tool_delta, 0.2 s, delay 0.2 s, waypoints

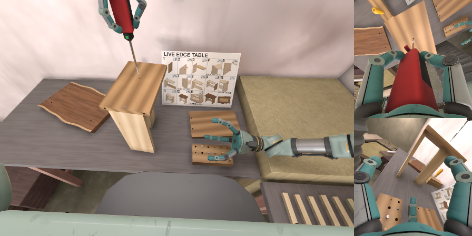R 130 486 270, -99 -5 11, 11 -6 99, 135, tips 0 -76 147, 66 38 147, -65 37 147. L -143 162 455, 1 100 1, 100 -1 -5, 39, tips 0 25 145, 22 -15 146, -28 -12 146. Base. Head 2 53. Camera 1525, 0 80 60, 100 0 0

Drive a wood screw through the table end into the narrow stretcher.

R501500500500499499501t500500500i501500500m500500500 L499500518500500501485t499468481i461523470m546524466 B500499500 E497499
